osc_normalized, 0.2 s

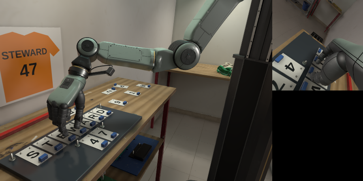R 684 -5 61, 0 1 -100, 71 71 0, 17, tips 20 31 149, 20 82 150, 8 52 89, -13 48 80. Base. Camera 689 551 381, -35 -88 -33, -94 35 6

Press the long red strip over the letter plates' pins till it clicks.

[0.000, 0.000, 0.034, 0.000, 0.000, 0.000, 0.70, 0.000, 0.000, 0.000, 0.000, 0.000, 0.000, 0.000, 0.000, 0.000, 0.000, 0.000, 0.000, 0.000, 0.000, 0.000]
